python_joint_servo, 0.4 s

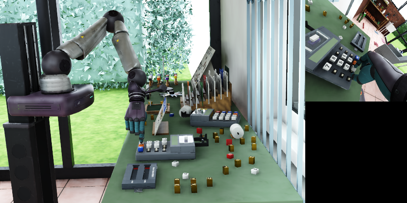R joints -63 64 -59 126 40 22 63, 405 -46 61, 0 0 -100, 19 -98 0, 10, tips 15 29 125, 15 65 126, 6 44 74, -10 40 66, -21 39 60. Torso joints 720. Base. Camera 828 -1436 501, -25 95 -21, 97 25 -5
arm.servo_j([-1.092, 1.115, -1.029, 2.192, 0.697, 0.386, 1.091])
arm.gripper.move(0.010)
arm.move_thumb(0.015, 0.029, 0.125)
arm.move_index(0.015, 0.065, 0.126)
arm.move_middle(0.006, 0.044, 0.074)
arm.move_ring(-0.010, 0.040, 0.066)
arm.move_little(-0.021, 0.039, 0.060)
torso.move(0.720)
base.move(0.000, 0.000, 0.000)

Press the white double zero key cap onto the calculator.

arm.servo_j([-1.125, 1.124, -1.037, 2.188, 0.697, 0.410, 1.117])
arm.gripper.move(0.009)
arm.move_thumb(0.016, 0.030, 0.125)
arm.move_index(0.015, 0.064, 0.125)
arm.move_middle(0.006, 0.043, 0.074)
